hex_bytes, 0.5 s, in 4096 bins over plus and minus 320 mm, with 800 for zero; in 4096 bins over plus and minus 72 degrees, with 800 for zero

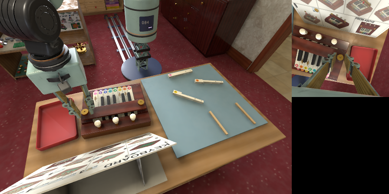R -236 461 297, 0 100 0, -92 0 -39, 37. Camera 1332, 2 78 62, 100 -2 0

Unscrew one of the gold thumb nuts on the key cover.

8008008008027FE97BE7D
